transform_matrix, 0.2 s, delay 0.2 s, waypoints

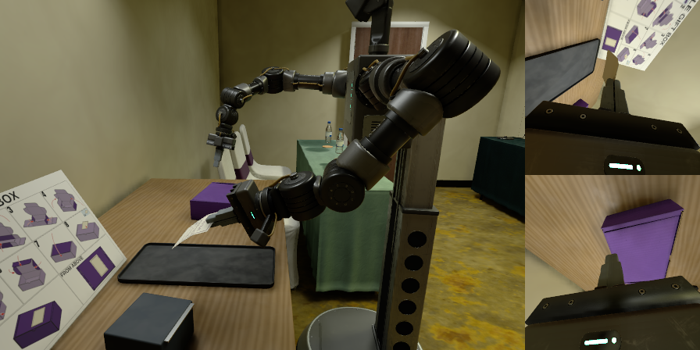R 650 -91 984, 18 23 -96, -98 8 -17, 0. L 451 576 1023, 90 -19 -39, 41 15 90, 0. Base. Camera 246 1196 1299, 15 -95 -26, -99 -16 1
right matrix: -0.039 -0.982 0.184 0.650 -0.970 0.081 0.228 -0.091 -0.239 -0.170 -0.956 0.984; gripper: 0.000
left matrix: 0.109 0.414 0.904 0.451 0.971 0.151 -0.187 0.576 -0.214 0.898 -0.385 1.023; gripper: 0.000
base: 0.000 0.000 0.000

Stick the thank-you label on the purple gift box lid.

right matrix: -0.038 -0.983 0.180 0.650 -0.971 0.079 0.227 -0.091 -0.237 -0.166 -0.957 0.984
left matrix: 0.120 0.533 0.838 0.472 0.919 0.260 -0.297 0.464 -0.376 0.805 -0.458 1.037
base: 0.000 0.000 0.001
